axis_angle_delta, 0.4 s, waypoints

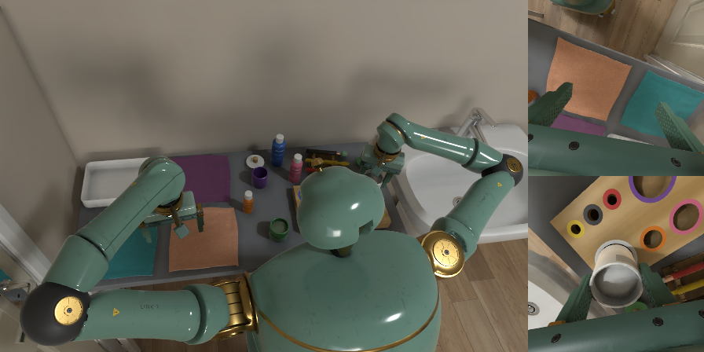R 446 -270 100, 0 0 -100, 52 86 0, 60. L 360 313 181, 0 0 -100, 0 100 0, 110. Base. Camera -128 279 996, 58 -21 -79, -27 -96 6

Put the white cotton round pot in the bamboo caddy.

right position: 0.2 0.0 -1.1; gripper: 5.7
left position: 0.0 0.0 0.0
base: 0.0 0.0 0.0
